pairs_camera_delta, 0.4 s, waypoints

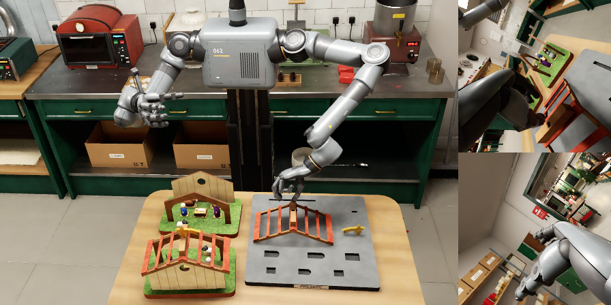R -163 -138 1273, 93 -2 -37, -32 49 -81, 96, tips 17 -13 122, 29 106 123, 6 107 125, -18 107 121. L 201 155 1574, -14 95 27, 98 18 -12, 32, tips 17 -23 124, 26 -71 125, 6 -71 125, -13 -40 66. Base. Camera 1251, -7 -79 -60

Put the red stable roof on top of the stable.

R: position x=+0 y=+0 z=+0 | L: position x=+20 y=+22 z=+5 rotation rx=-0.5 ry=-4.2 rz=-3.0 grip=+1 thumb thumb_x=+0 thumb_y=+0 thumb_z=+0 index index_x=+1 index_y=+0 index_z=+0 middle middle_x=+0 middle_y=+0 middle_z=+0 ring ring_x=+0 ring_y=+0 ring_z=+0
